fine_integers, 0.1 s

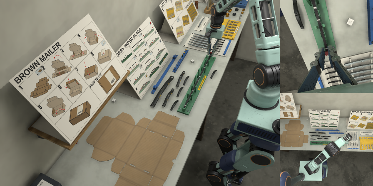R 356 -386 918, 0 1 -100, 100 0 0, 12. Base. Camera 122 910 1926, 35 -58 -73, -89 -45 -7
35578,-38600,91791,-22205,-22130,-148,1175,0,0,0

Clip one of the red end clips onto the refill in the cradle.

35631,-38618,91778,-22269,-22038,-29,0,9,9,1
